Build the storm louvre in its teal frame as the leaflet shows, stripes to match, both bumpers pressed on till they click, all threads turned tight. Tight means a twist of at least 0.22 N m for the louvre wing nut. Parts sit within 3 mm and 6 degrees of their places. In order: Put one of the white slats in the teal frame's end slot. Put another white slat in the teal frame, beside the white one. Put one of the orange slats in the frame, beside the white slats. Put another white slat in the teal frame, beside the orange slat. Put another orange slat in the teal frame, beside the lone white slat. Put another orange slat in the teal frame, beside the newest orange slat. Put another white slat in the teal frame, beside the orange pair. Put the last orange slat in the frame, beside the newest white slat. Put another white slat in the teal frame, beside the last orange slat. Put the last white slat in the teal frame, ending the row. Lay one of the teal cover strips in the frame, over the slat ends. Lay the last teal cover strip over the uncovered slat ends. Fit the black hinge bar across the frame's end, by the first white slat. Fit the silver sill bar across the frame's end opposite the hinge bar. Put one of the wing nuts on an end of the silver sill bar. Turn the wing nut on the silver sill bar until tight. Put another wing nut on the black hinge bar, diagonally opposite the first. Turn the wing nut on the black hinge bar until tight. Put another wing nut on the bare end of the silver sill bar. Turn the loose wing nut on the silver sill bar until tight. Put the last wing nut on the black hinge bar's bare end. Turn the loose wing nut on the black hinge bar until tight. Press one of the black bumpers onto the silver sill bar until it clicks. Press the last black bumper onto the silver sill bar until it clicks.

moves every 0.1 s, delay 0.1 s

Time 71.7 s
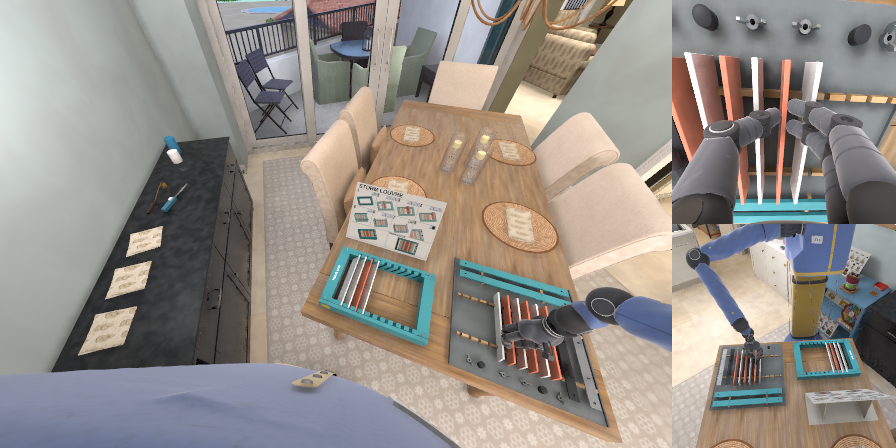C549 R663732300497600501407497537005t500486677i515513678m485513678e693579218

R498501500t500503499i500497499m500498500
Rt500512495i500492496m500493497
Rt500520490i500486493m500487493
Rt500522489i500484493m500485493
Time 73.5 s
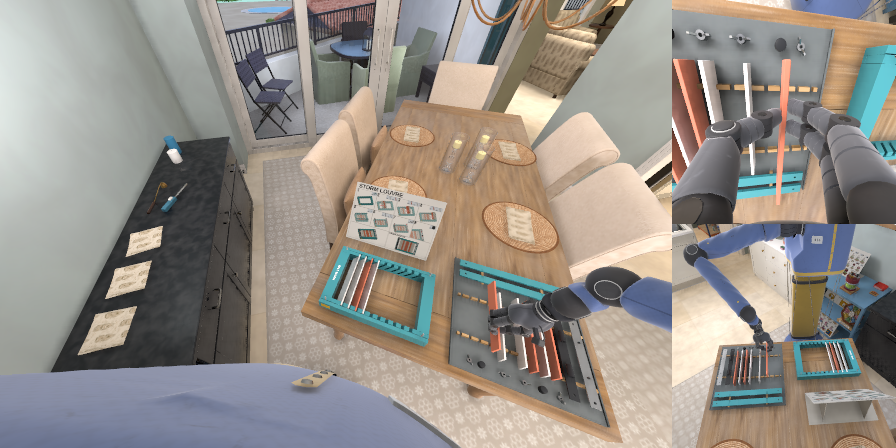C549 R639712308484599505408484537001t500488676i515511678m485511677e694574218

R448500515503500508500
R450500514503500509500e497508515
R449500516503500509500
R450499516503500509500
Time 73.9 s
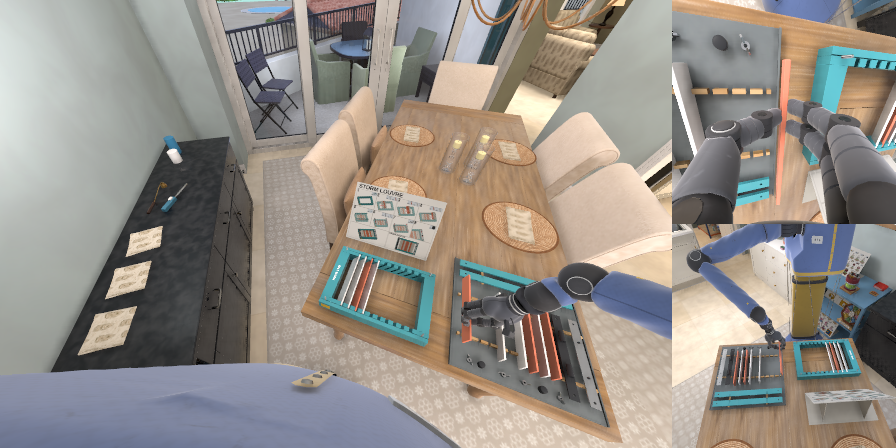C549 R618712315473596508411472535001t500488676i515511678m485511677e693578227

R450500515503500508500
R450500515504500508500e494512518
R449500515504500509500
R449499516503500509500
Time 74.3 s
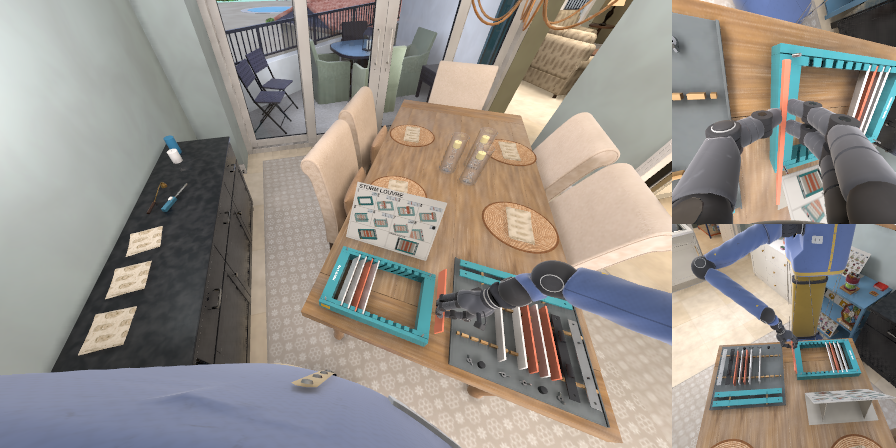C549 R596712322462592512415460534001t500488676i515511678m485511677e690584235

R449500515503500509500
R449500516504500508500e491516519
R450500515503500508500e491515519
R450501515503500508500e490517519
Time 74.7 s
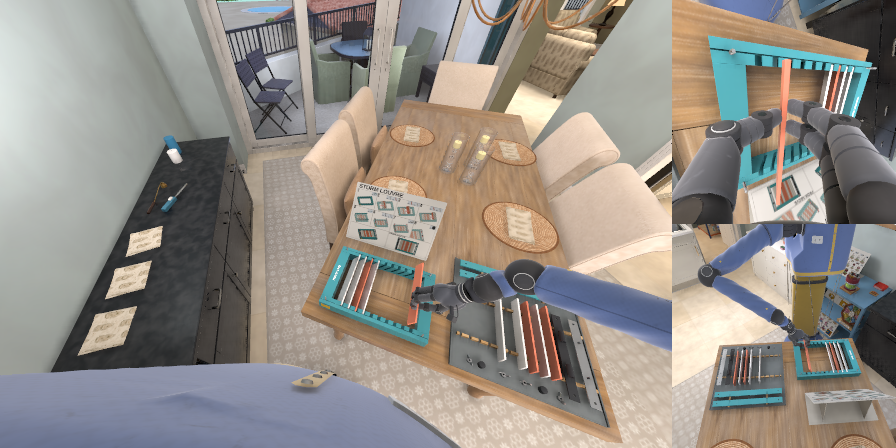C549 R575712329451586516420449532001t500488676i515511678m485511677e687592245

R452503515503500508500e489519518
R457508513503500507500e487521517
R465513511502500505500e488520514
R475516508e489517511
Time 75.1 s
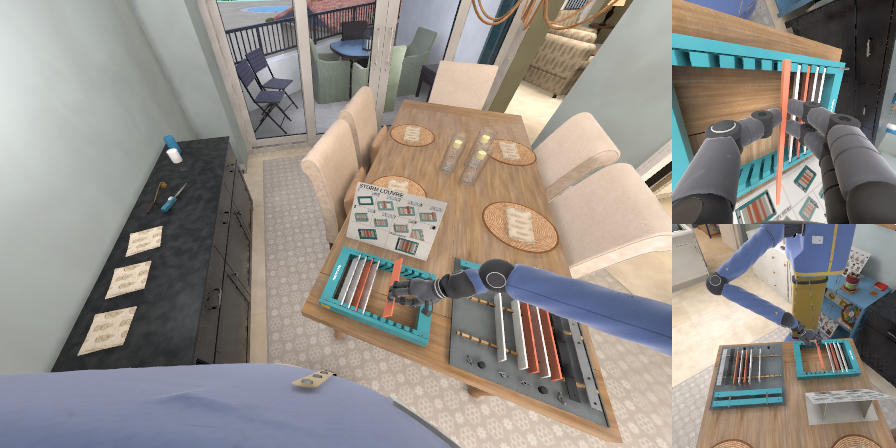C549 R555713335443580518426440530001t500488676i515511678m485511677e681600255

R484515505e492512508
R492509502e497505502
R497504500e501501498
Re502499497
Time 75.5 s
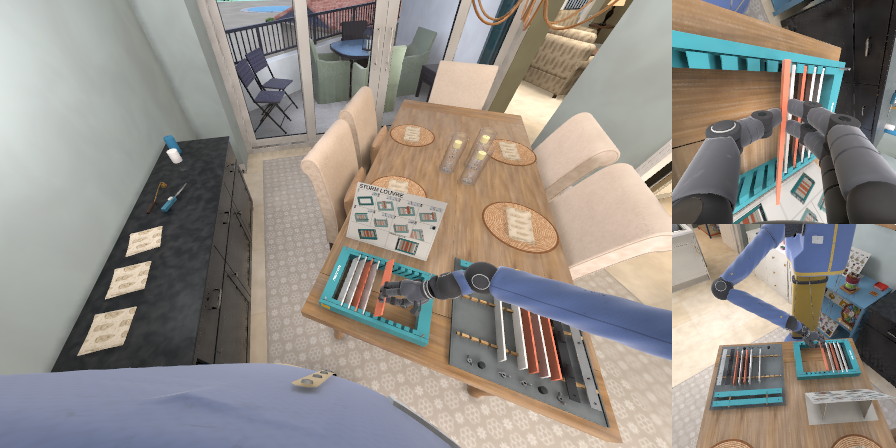C549 R550719337442579518427439530001t500488676i515511678m485511677e677606259

R499500499501500500500
hold
hold
hold
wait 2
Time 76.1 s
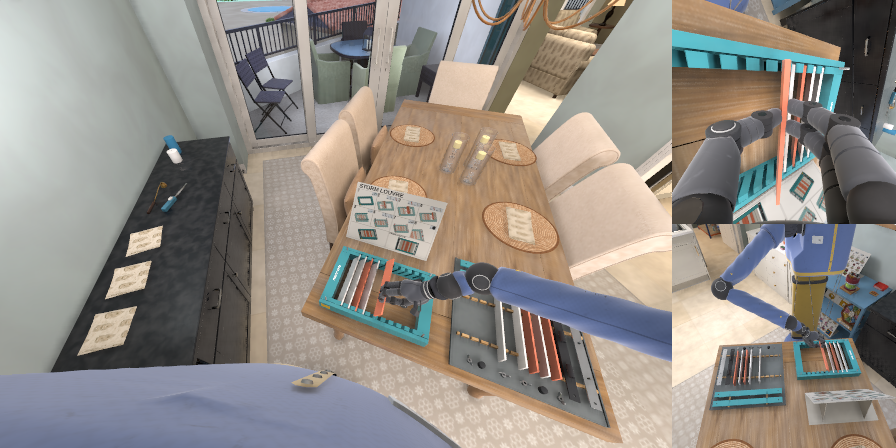C549 R550718337441579519427439530001t500488676i515511678m485511677e677607259

R499504500501501501500
R499506500502501502500
R498507500501501502500
R497507500
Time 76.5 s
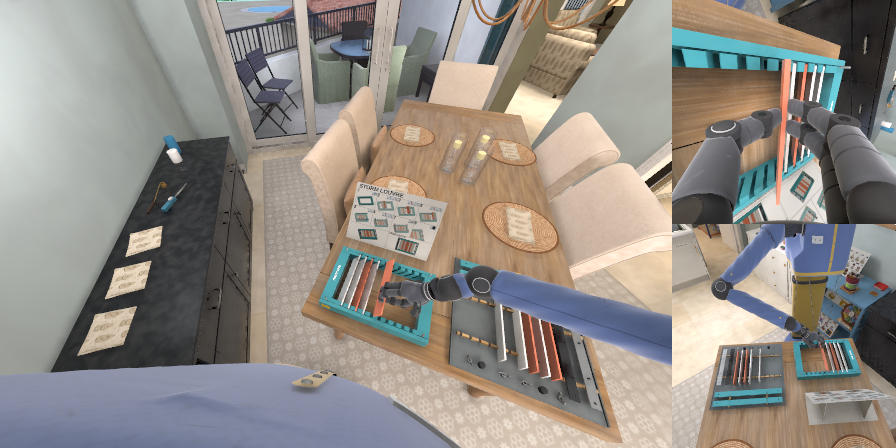C549 R550720337440577520428437529001t500488676i515511678m485511677e677608257

R496508501500500501500
R496508502
R496508502
R495509502501500499500e498501504
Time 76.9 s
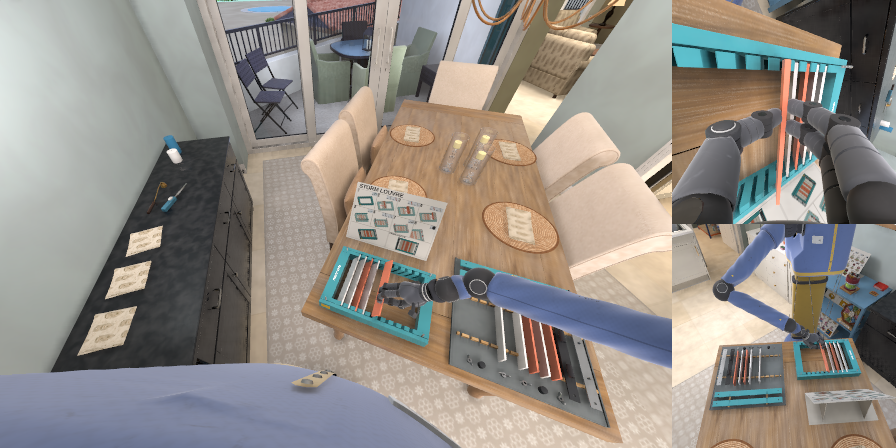C549 R548723338439577520429436530001t500488676i515511678m485511677e676610258

R492511501503501498500e497504503
R490513501503502498500
R490514501502502499500
R491513502
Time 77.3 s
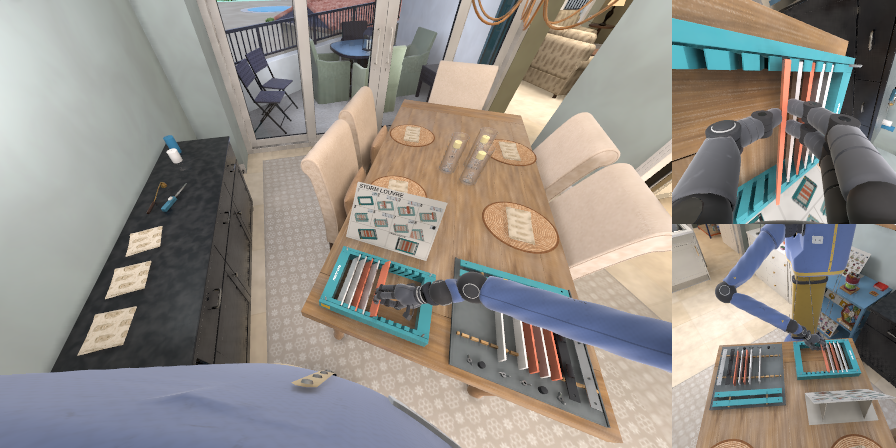C549 R545728339441577523428436529001t500488676i515511678m485511677e674613259

R492511502501500500500
R492510502
R494508501
R496505501
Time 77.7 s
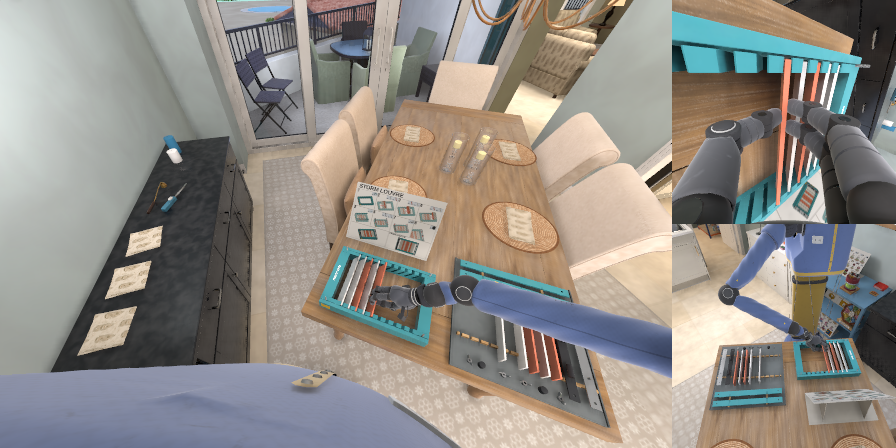C549 R542732340441577524429436529001t500488676i515511678m485511677e671617261

R498502500
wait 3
Rt500511496i500491497m500492497
Rt500501500i500499500m500499500
Rt500499500i500501500m500501500
Rt500498499i500503499m500503499
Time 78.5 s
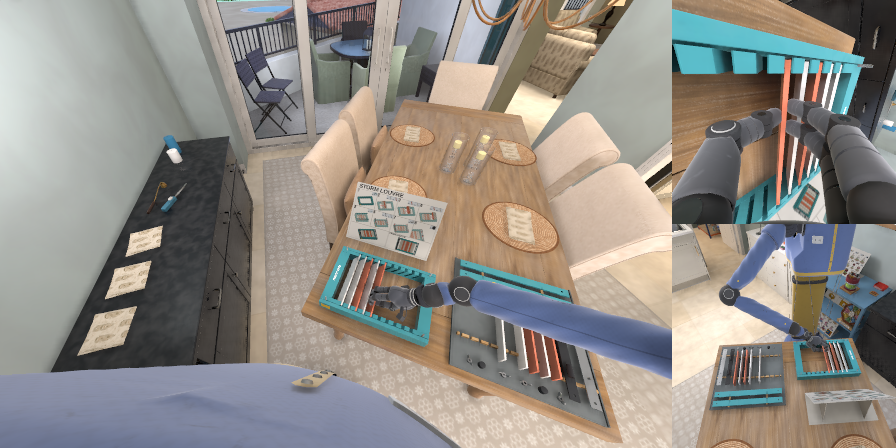C549 R542733340441577524429436529003t500487677i515512678m485512678e671618261

Rt500497499i500503499m500503499
hold
hold
Ri500502500m500501500
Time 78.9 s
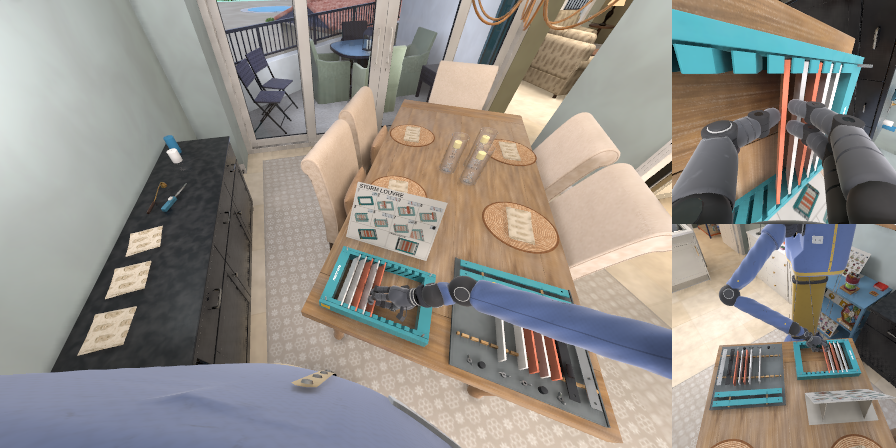C549 R542733340441577524429436529010t500483676i515515677m485515677e671618261

Rt500499501m500501501
Ri500501501m500501501
R503497498m500501501
R509489495
R519481492499500499500
R528478489499500498500e520472483
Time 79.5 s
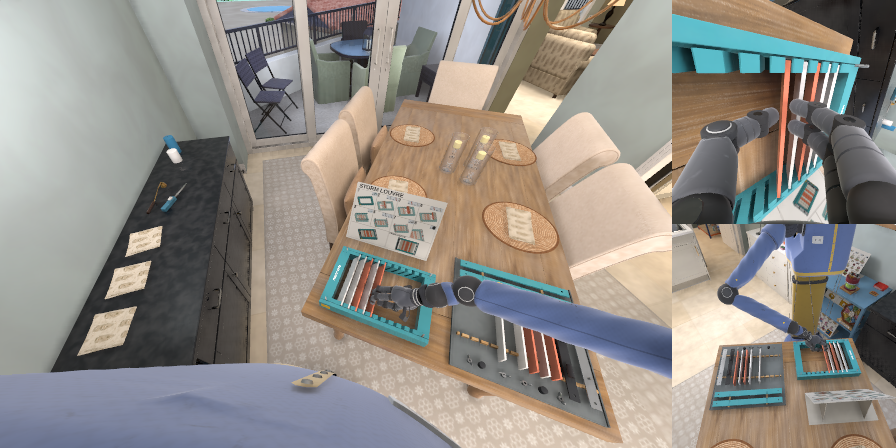C549 R545730339441577524428436529012t500482677i515517678m485517678e672616259

R536481486499500497500e521470479
R542486485498500496500e521471476
R547493483497500494500e519472476
R549496483497499493500
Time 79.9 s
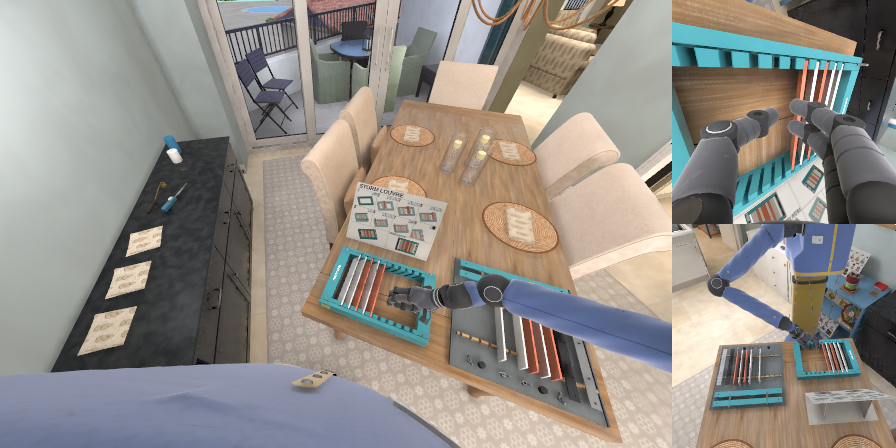C549 R562722333445581523425441530012t500482677i515517678m485517678e680605251

R548499483497499493500
R549499484497500493500
R548499484497500493500e512477478
R549499483497500493500e511476479
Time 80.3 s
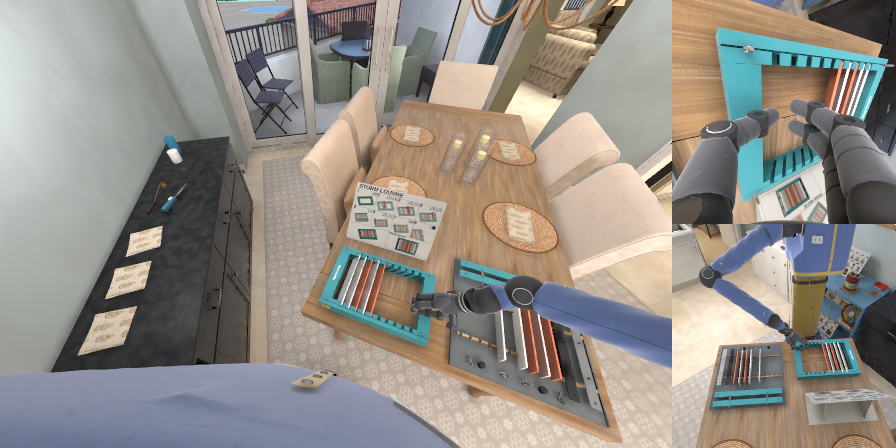C549 R583722326453586520420449532012t500482677i515517678m485517678e686596240

R549499483496500493500
R548499483496499493500
R549499484497499492500
R548499484497500492500
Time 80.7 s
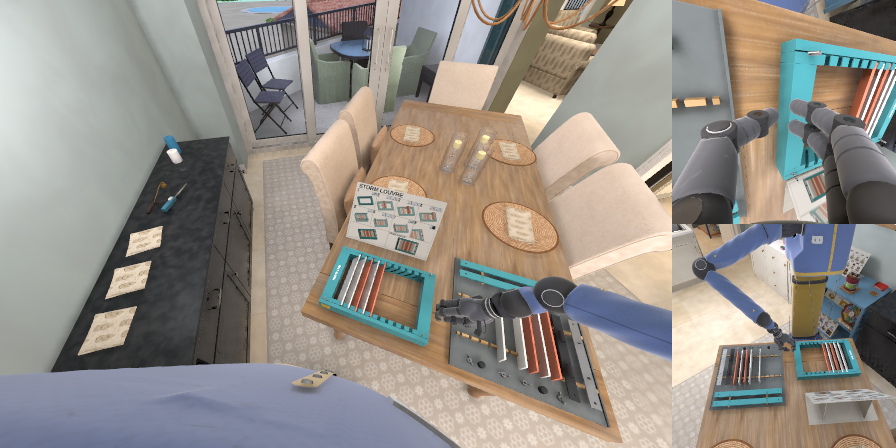C549 R605721319462591515415459534012t500482677i515517678m485517678e690587231

R548499483497500493500e506481481
R547499483497500493500
R549499484497500492500
R548499484497500493500
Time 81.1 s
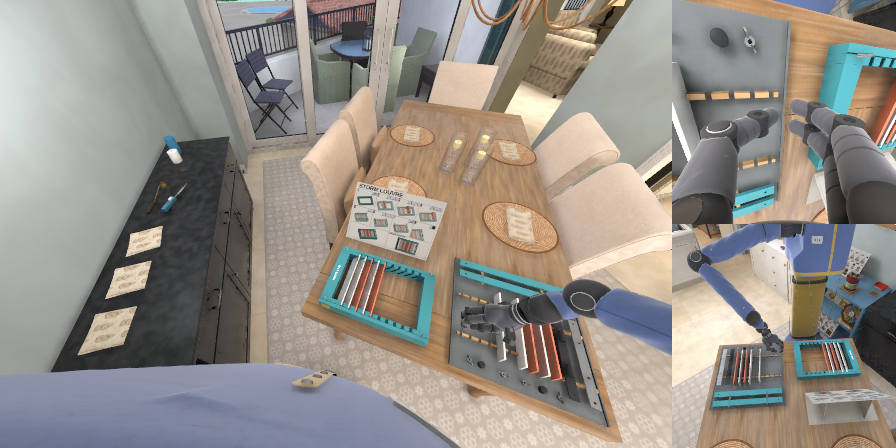C549 R626720312471595512412469535012t500482677i515517678m485517678e693581222

R549499483497500493500
R548499483497500492500
R548499484497500492500e502488487
R548499484496500493500e502487489
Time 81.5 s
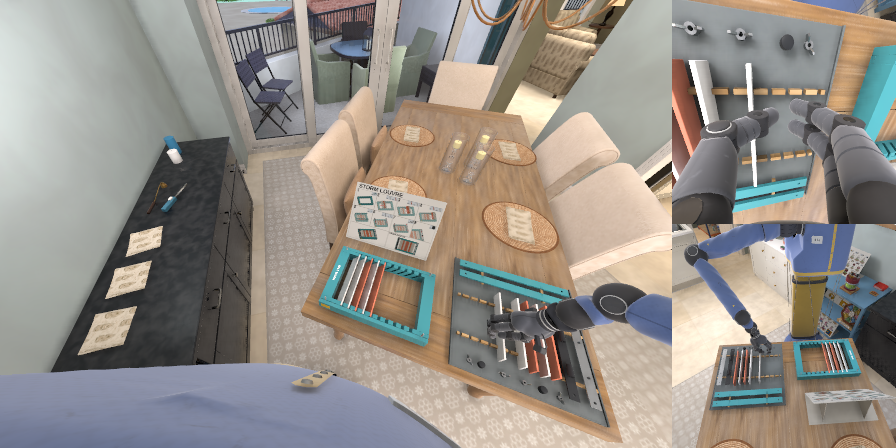C549 R647720305481598508409479536012t500482677i515517678m485517678e694576213

R549499484496500493500
R548499483497500492500
R544502484497500493500
R538507486498500494500
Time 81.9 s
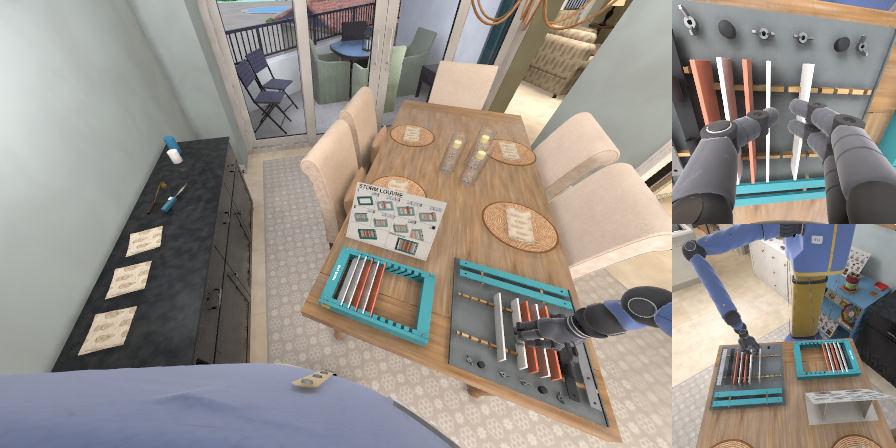C549 R669720297491599504407490537012t500482677i515517678m485517678e694572208

R525513492499500495500
R512517496499500497500
R503514499
hold
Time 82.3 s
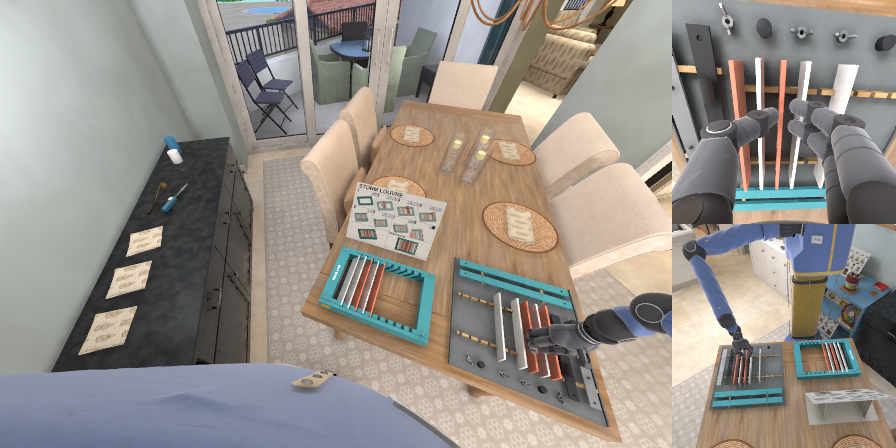C549 R679725295495600502407495537012t500482677i515517678m485517678e694573207

R499501499500500499500
hold
hold
hold
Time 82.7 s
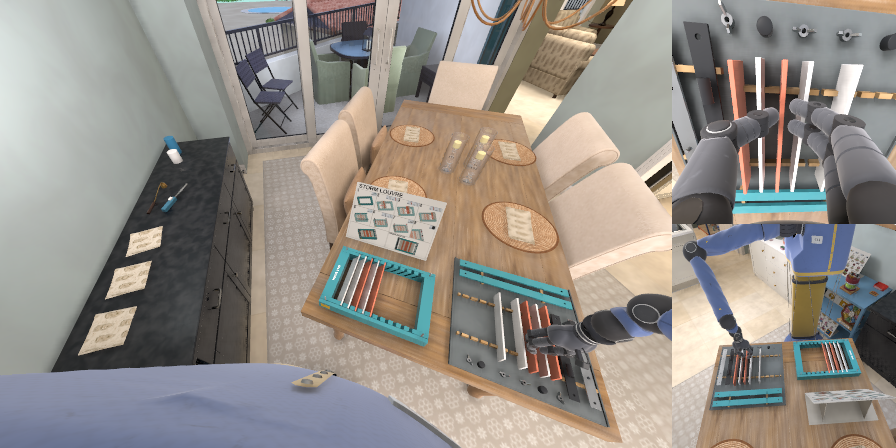C549 R679726294496600501407495537012t500482677i515517678m485517678e694574208

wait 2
R498505499500500499500
R498510498
R498513498500501499500e500502507
R499511500500501499500t500505500i500495500m500495500
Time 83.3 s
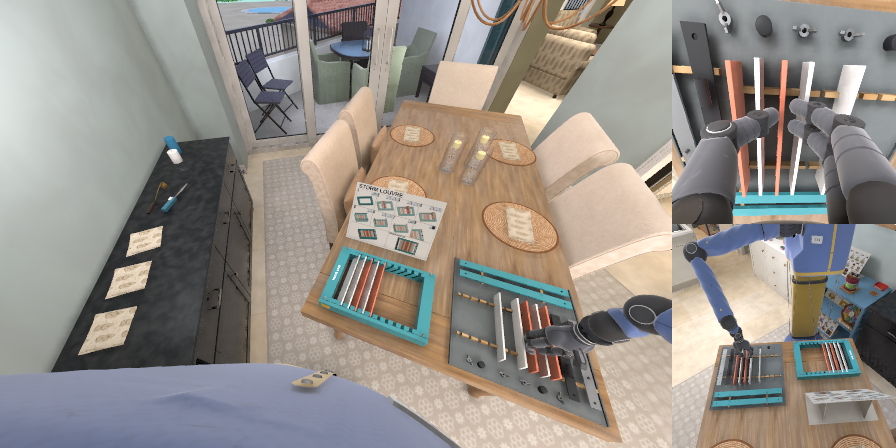C549 R679728294496600501407496537012t500482677i515517678m485517678e694575209

R499508501t500506500i500494500m500494500
R499506499t500506500i500494500m500494500
Rt500501500i500499500m500494500
Rt500509496i500494497m500494497
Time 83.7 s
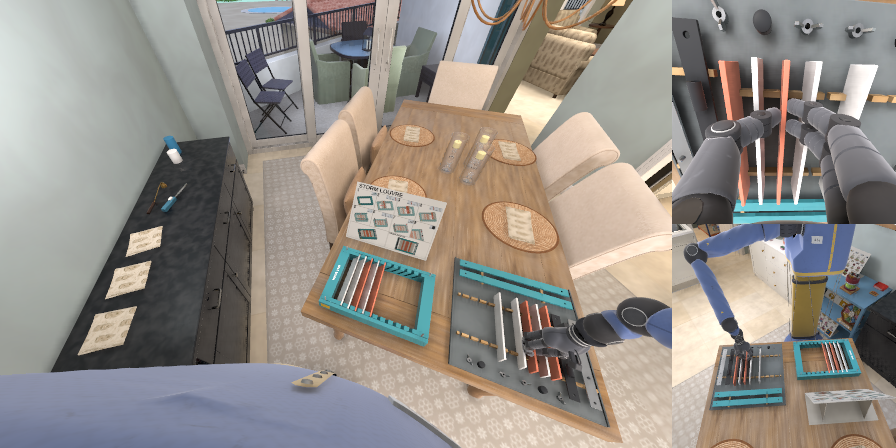C549 R679732294497600501407497537004t500486677i515512679m485512679e694576211

Rt500517491i500488494m500489494
Rt500523488i500483492m500484492
hold
R498500500
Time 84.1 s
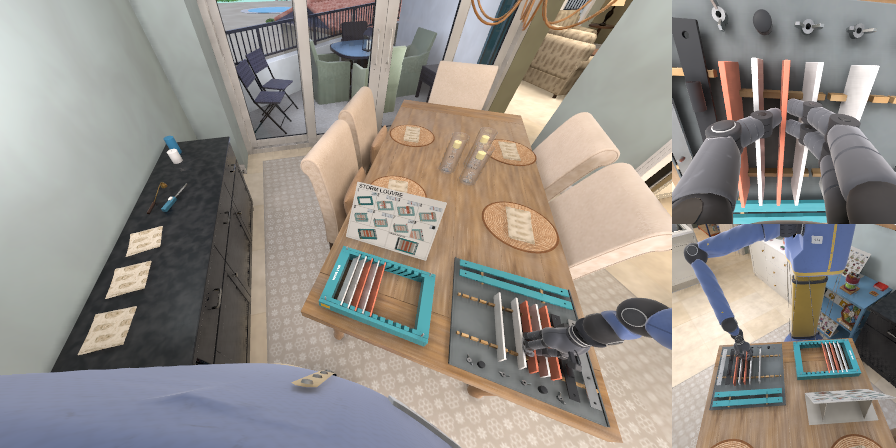C549 R679732294497600501407497537001t500487676i515511678m485511678e694576211

hold
hold
R498491500
R498481500
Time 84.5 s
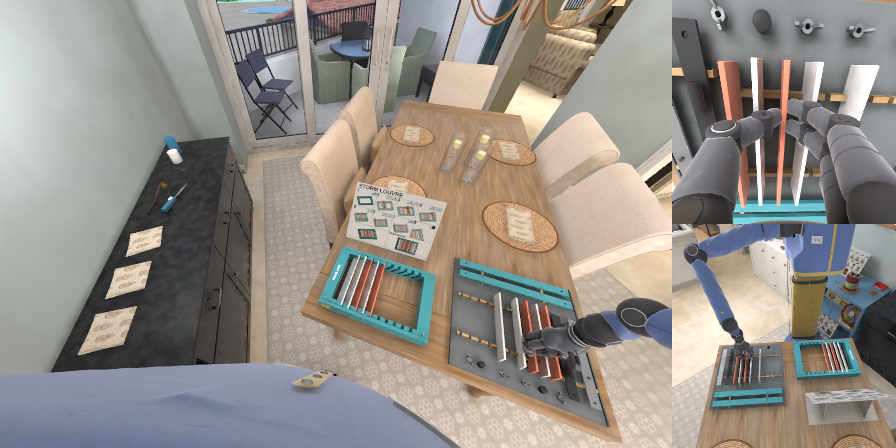C549 R679732294497600501407497537001t500487676i515511678m485511678e694576211

R499471499500499500500
R497464500
R487462504500500501500
R474468507500500503500
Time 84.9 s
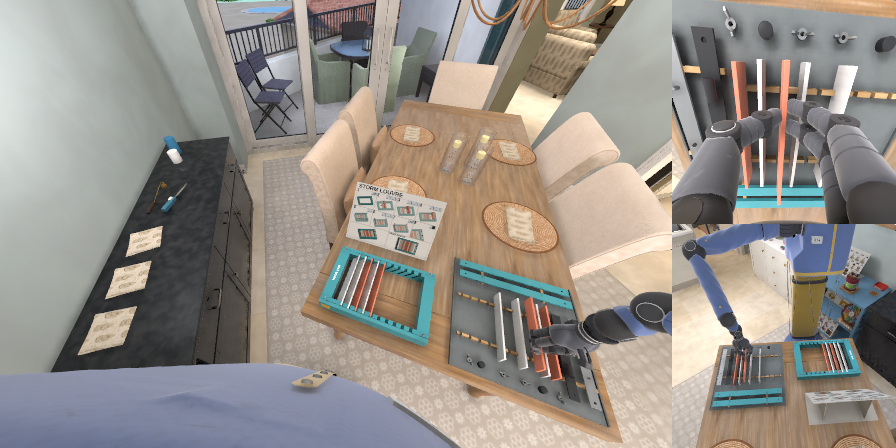C549 R678721294497600502407497537001t500487676i515511678m485511678e694572206

R462481512501500506500
R453493515502500507500e500501512
R449500516502500508500e500503515
R449500516503500508500e499506514
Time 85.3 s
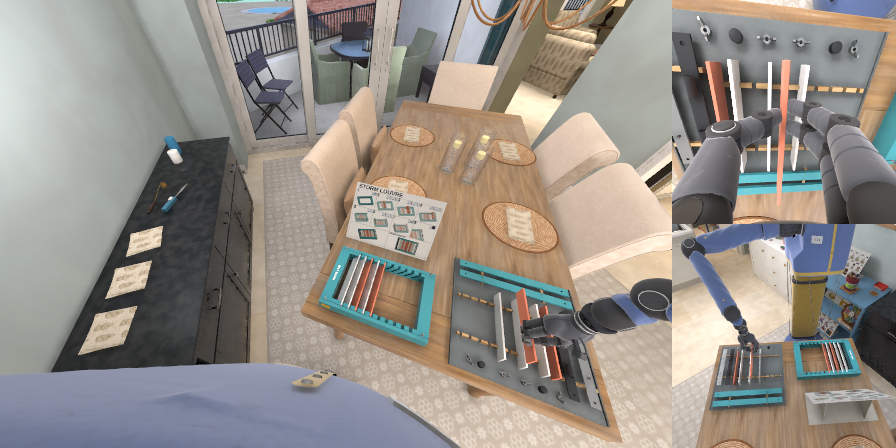C549 R664712299490599503408490537001t500487676i515511678m485511678e694570207

R449500515503500508500e499507513
R449500514503499508500e499507514
R450500516503500508500e499508514
R450500516503500508500e498510515
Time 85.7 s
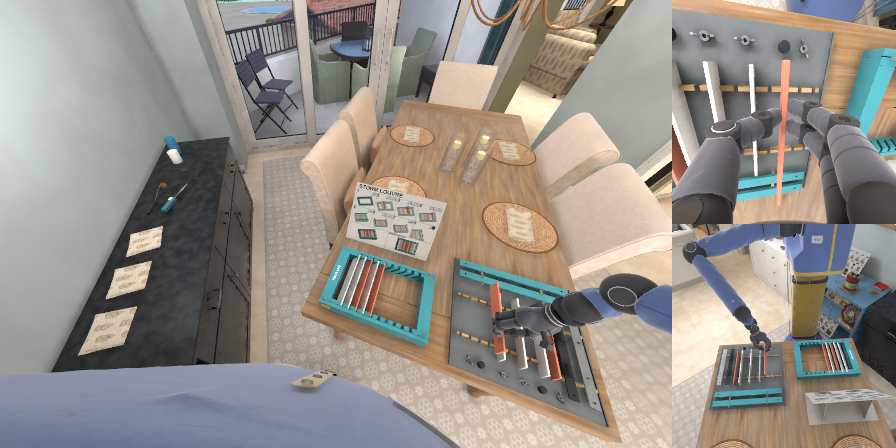C549 R642712306480598507409479536001t500487676i515511678m485511678e694573214

R449500516503500508500e498508517
R449500515503500508500e498508515
R450499515503500508500
R450500515502500508500
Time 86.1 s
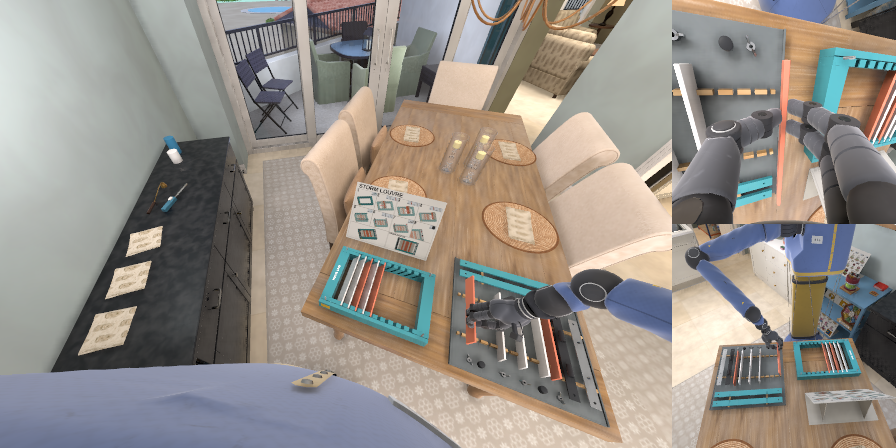C549 R621712313469595510412467535001t500488676i515511678m485511678e693577222

R449500516503500508500
R450500515503500508500
R451500515503500508500e495512518
R451500515503500507500e494512520
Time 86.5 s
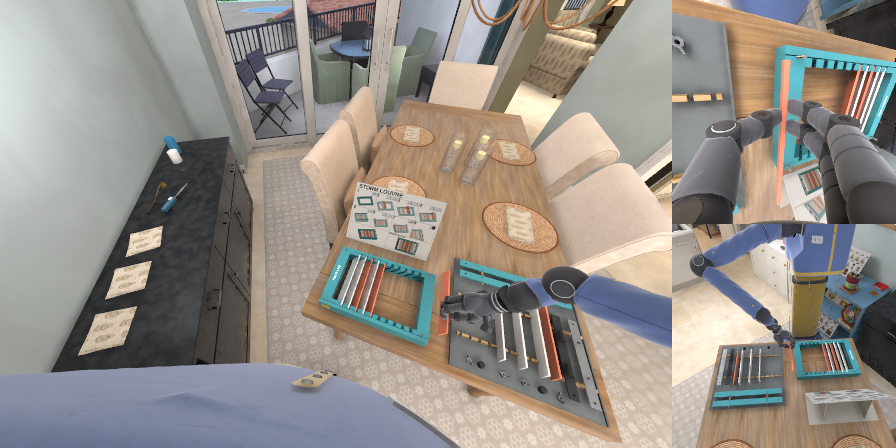C549 R600712320459590513416457534001t500487676i515511678m485511678e691584231

R450500515503500507500e493514520
R450500515503500508500e492516519
R450501515503500508500e491518519
R452502515503500507500e490519519
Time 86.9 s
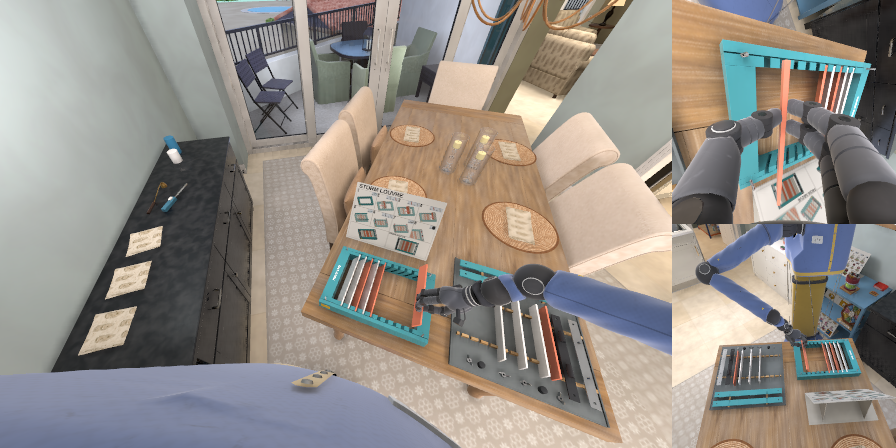C549 R579712327449585516421447532001t500487676i515511678m485511678e688591241

R458509513503500505500e489520518
R465514511502500504500e488521516
R475516508e490516513
R484515504501501501500e493511508
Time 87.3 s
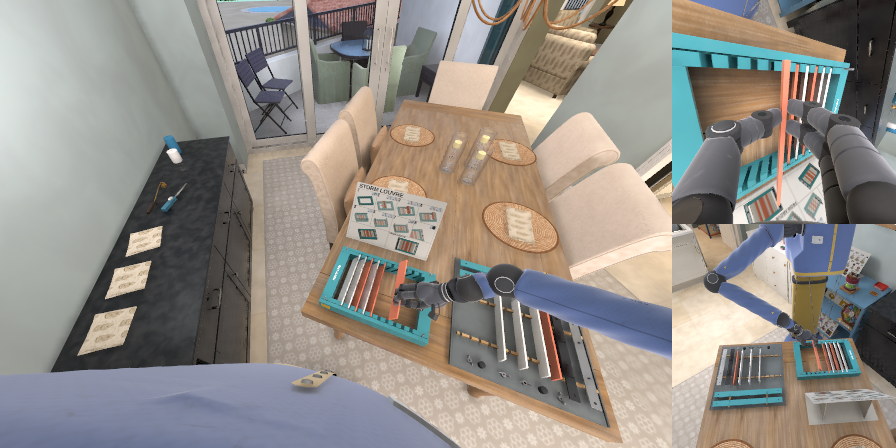C549 R561715333443580518426440530001t500488676i515511678m485511678e682600251

R492509501
hold
hold
hold
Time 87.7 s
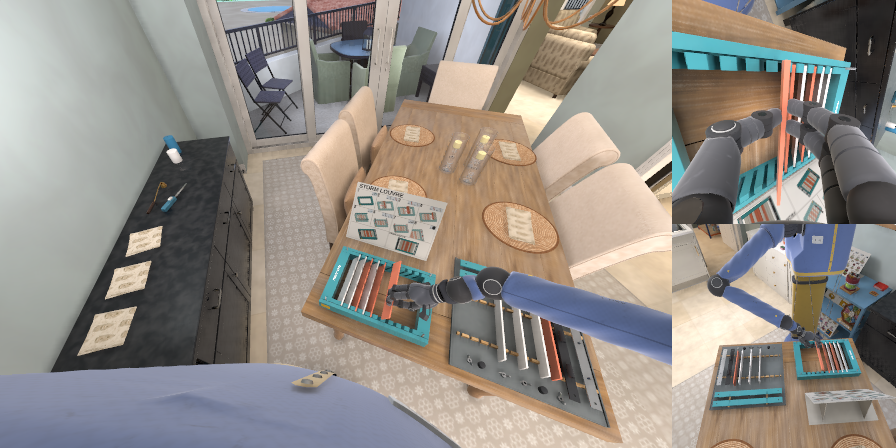C549 R557719334442579519427439530001t500488676i515511678m485511678e680604253

hold
hold
hold
R499503500501500502500t500521490m500483492
R499506501501500503500
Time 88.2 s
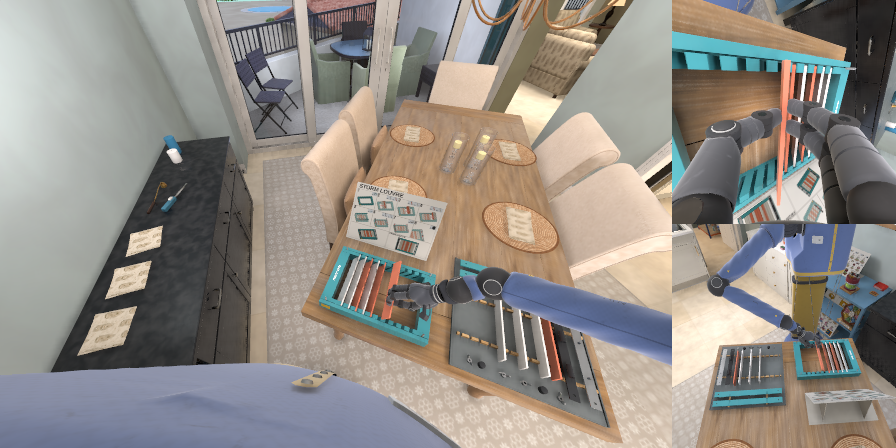C549 R557719334442579519427439530001t500488676i515511678m485511678e680604253

R498507501
R496506501500500501500
R496507501
R496508502
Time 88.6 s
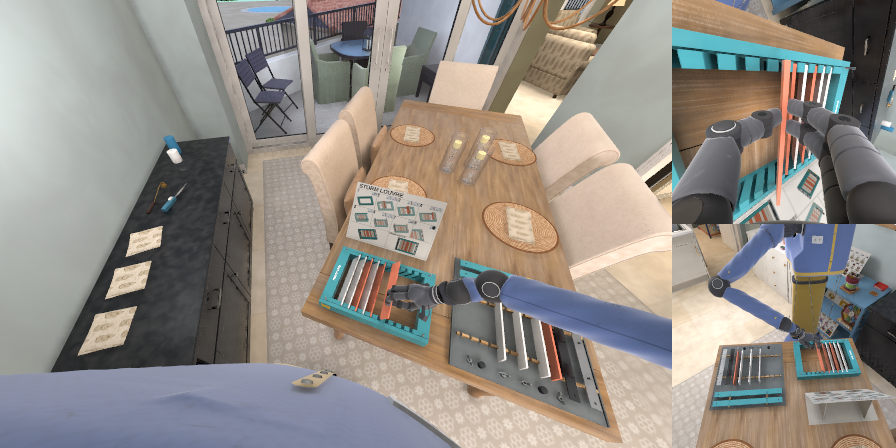C549 R556721335440577520429437530001t500488676i515511678m485511678e680606253

R496509502501500500500
R496509502
R493510501502501499500
R490512501503502498500
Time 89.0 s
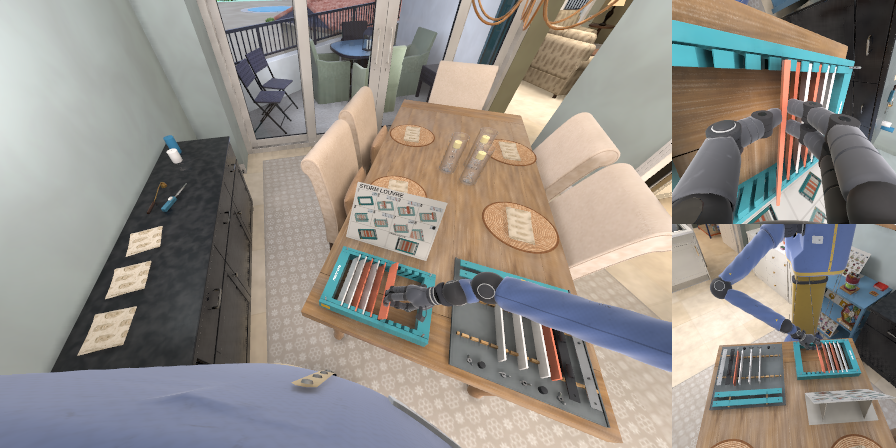C549 R554725336439577520429436529001t500488676i515511678m485511678e678608254

R490514502503502499500
R491513502
R492512502
R493510502
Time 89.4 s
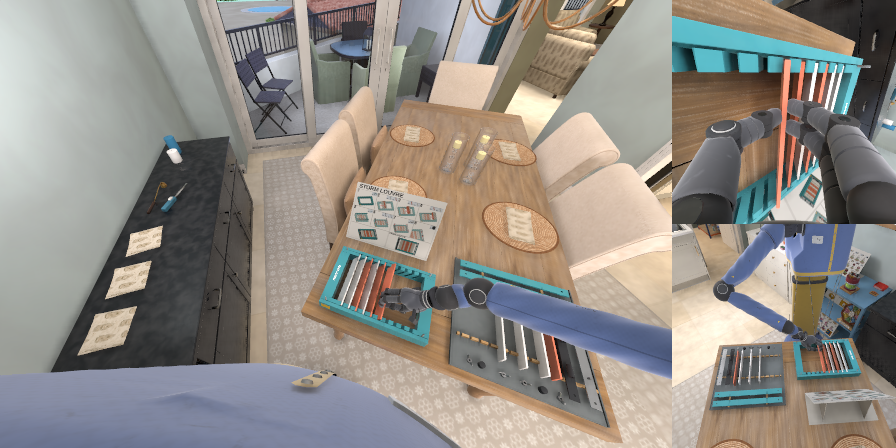C549 R551730337441577524429436529001t500487676i515511678m485511678e676613255

R494507503
R496505502e499498506
Re500496504
R499501500
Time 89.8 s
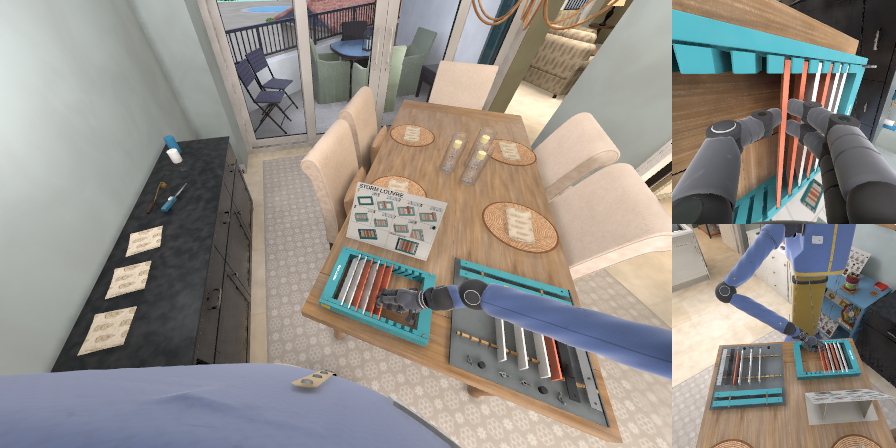C549 R549733337441577524429436529001t500487676i515511678m485511678e674615257

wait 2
Rt500516493i500487495m500487495
Rt500505498i500496499m500496499
Rt500499500i500501500m500501500
Rt500498500i500502500m500502500
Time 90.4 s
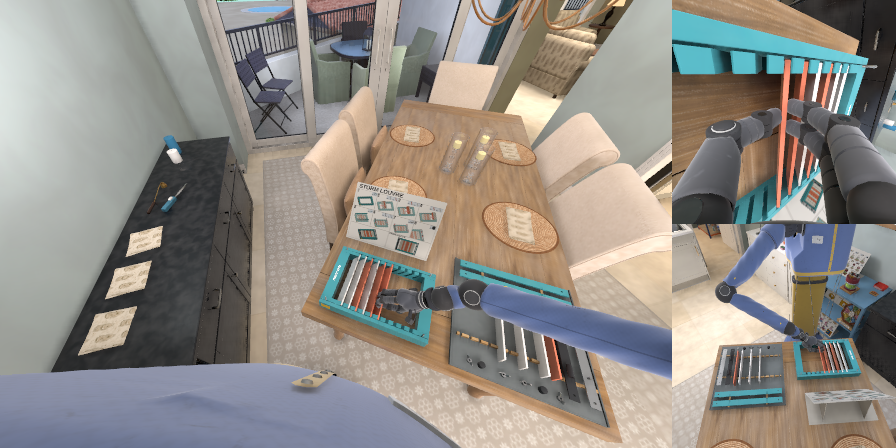C549 R549733337441577524429436529003t500487677i515512678m485512678e674615257

Rt500497500i500503500m500503500
Rt500497500i500503500m500503500
hold
Ri500502500m500502500
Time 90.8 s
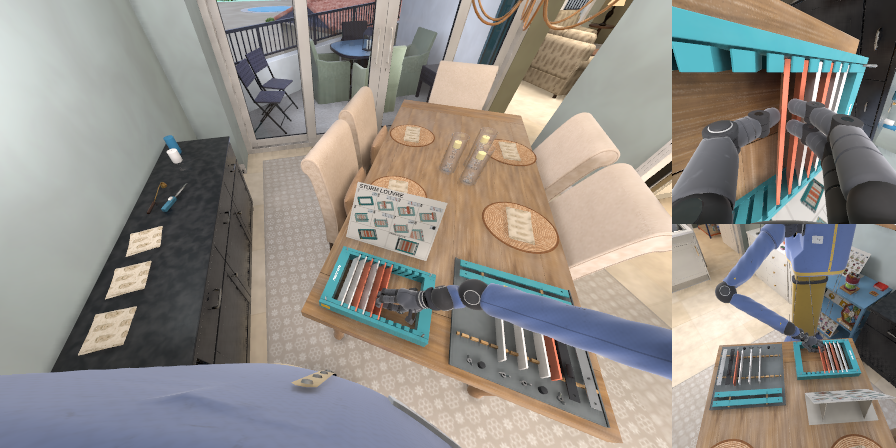C549 R549733338441577524429436529009t500483677i515515678m485515678e674615257

hold
Ri500501500
Rt500499500m500501500
Ri500501500
R500499499
R506492497
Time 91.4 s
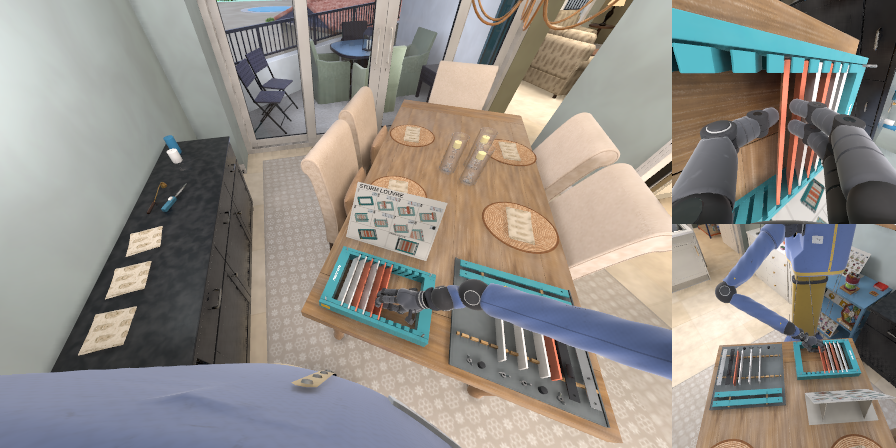C549 R549733337441577524429436529013t500482677i515517678m485517678e674615257

R514485494499500499500
R524480490499500498500
R532478487499500497500
R540483485498499495500
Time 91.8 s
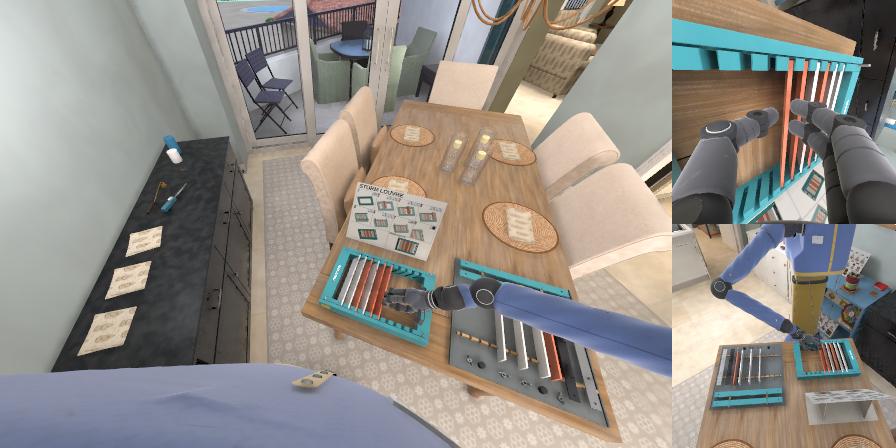C549 R557726334442578524428438530013t500481677i515517678m485517678e678610252

R545489484497499493500e517470480
R548494484496500492500e515471482
R549497484496500491500e513474482
R549499484496499490500e511478482
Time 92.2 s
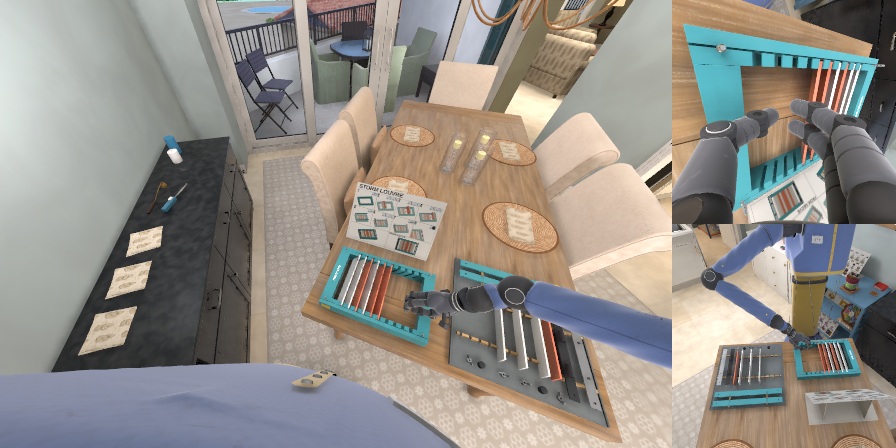C549 R577722328450584520422446532013t500481677i515517678m485517678e685598243

R550498484496499490500e510478482
R549499484496500490500e509478484
R550499484496500490500e508480483
R549499484496500490500e507482483
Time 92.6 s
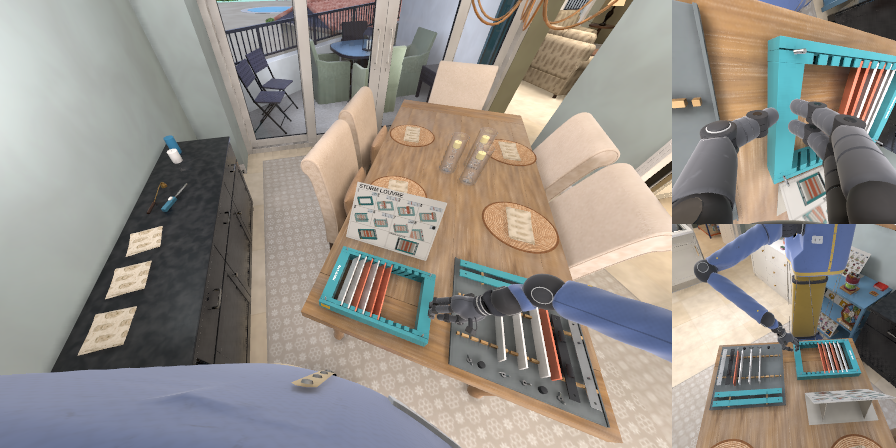C549 R599721321462591516415459534013t500481677i515517678m485517678e689589235

R549499484496500490500e506483484
R549499484496500490500e505484486
R549499484496500490500e505484486
R549499484495500490500
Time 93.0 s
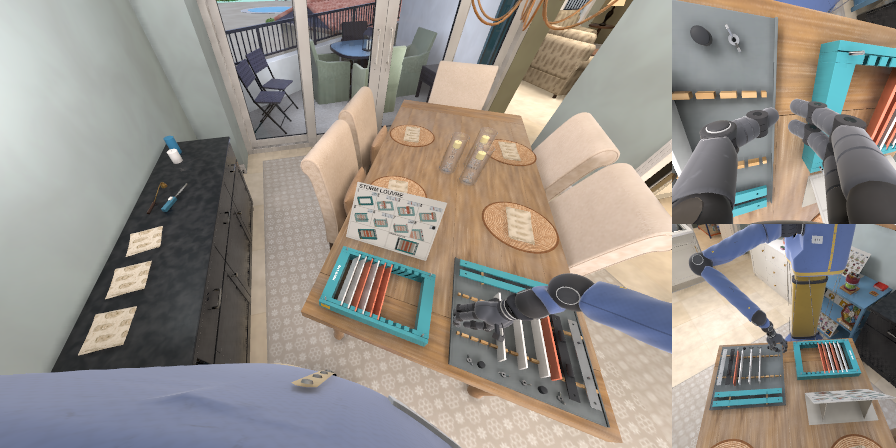C549 R621720314475596511411473536013t500481677i515517678m485517678e692582228

R549498485496500491500
R549498484496500491500
R548500484496500490500
R542504487496500491500e501494495
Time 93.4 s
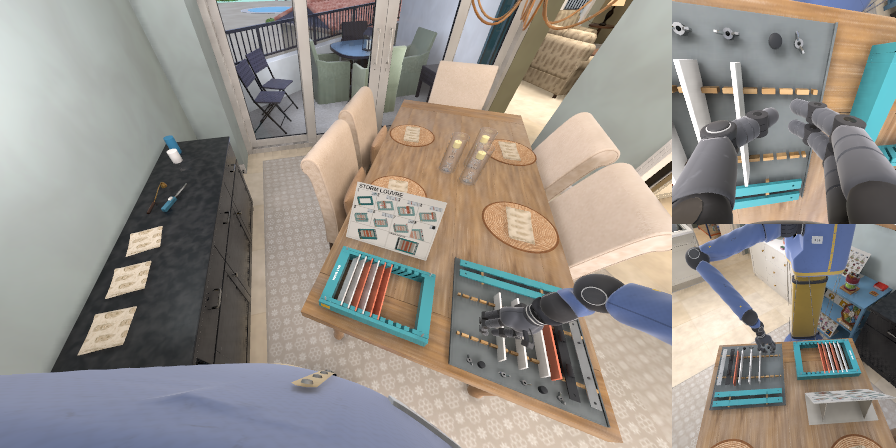C549 R642719307487599506408486537013t500481677i515517678m485517678e693577221

R533510490497500493500e501495498
R520515494498500495500
R509518496
R501511499
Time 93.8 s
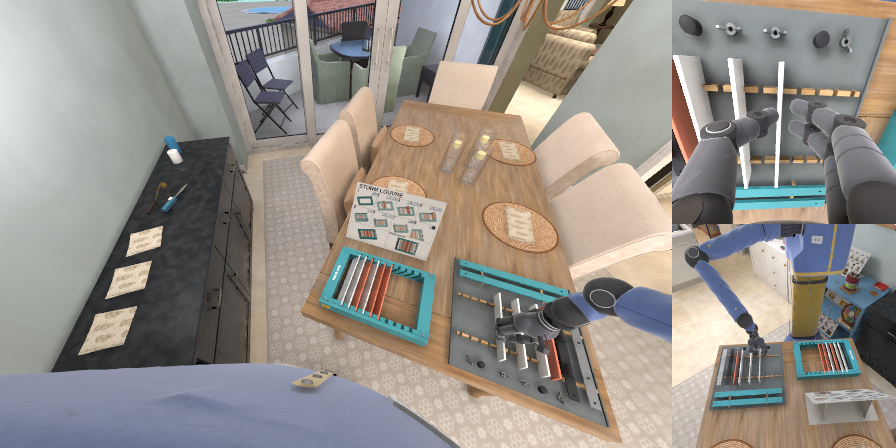C549 R655724303495600502407495537013t500481677i515517678m485517678e694576219

hold
hold
hold
hold
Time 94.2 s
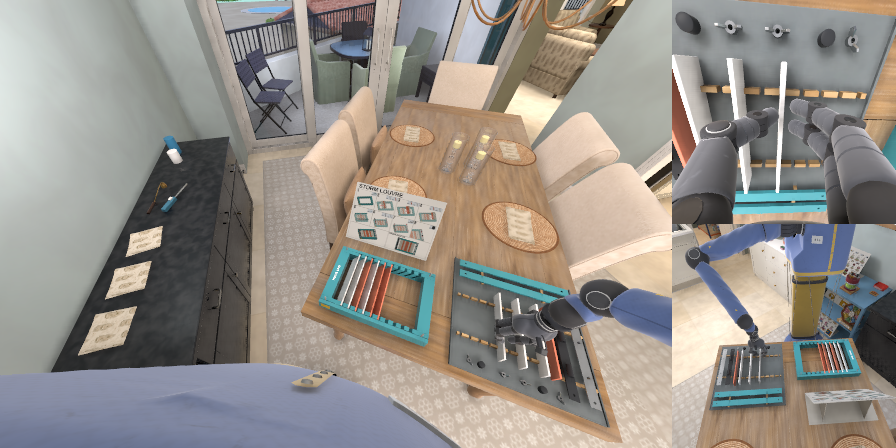C549 R655726303496600502407495537013t500481677i515517678m485517678e693577220

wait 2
R499507500
R500512501500499500500
R500514500
R499512499t500505500i500495500m500495500
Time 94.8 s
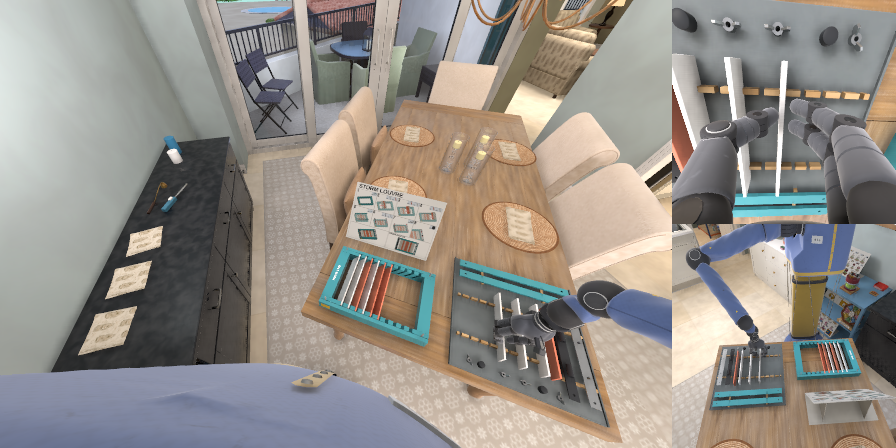C549 R655729303496600502407495537013t500481677i515517678m485517678e693579221

R498509499i500494500m500494500
R498505500t500505500i500494500m500494500
R499502500t500505500i500494500m500494500
Rt500505498i500496498m500496498
